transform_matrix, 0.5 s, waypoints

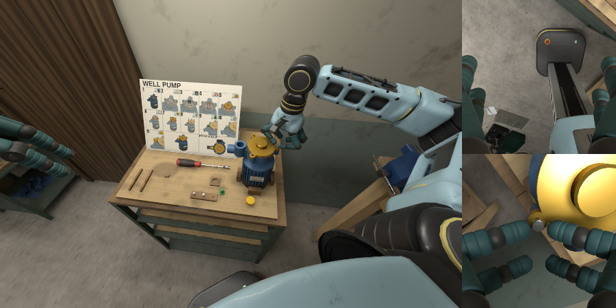R 402 -331 1008, 0 0 -100, 90 44 0, 12, tips 19 -14 109, 19 14 109, -19 14 109, -19 -14 109. L 362 196 1206, 0 0 -100, 0 -100 0, 112, tips 19 66 131, 19 -66 131, -19 -66 131, -19 66 131. Base. Head -24 49. Camera 124 -33 1391, 60 -27 -75, -41 -91 0
right matrix: -0.436 0.900 -0.003 0.402 0.900 0.436 0.002 -0.331 0.003 -0.002 -1.000 1.008; gripper: 0.012; thumb: 0.019 -0.014 0.109; index: 0.019 0.014 0.109; middle: -0.019 0.014 0.109; ring: -0.019 -0.014 0.109
left matrix: 1.000 0.002 -0.002 0.362 0.002 -1.000 -0.001 0.196 -0.002 0.001 -1.000 1.206; gripper: 0.112; thumb: 0.019 0.066 0.131; index: 0.019 -0.066 0.131; middle: -0.019 -0.066 0.131; ring: -0.019 0.066 0.131
base: 0.000 0.000 0.000
head: -0.421 0.850

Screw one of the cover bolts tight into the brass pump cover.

right matrix: -0.888 0.460 -0.005 0.411 0.460 0.888 0.001 -0.322 0.005 -0.002 -1.000 1.007; gripper: 0.013; ring: -0.019 -0.013 0.109
left matrix: 1.000 0.002 -0.002 0.362 0.002 -1.000 -0.003 0.196 -0.002 0.003 -1.000 1.205
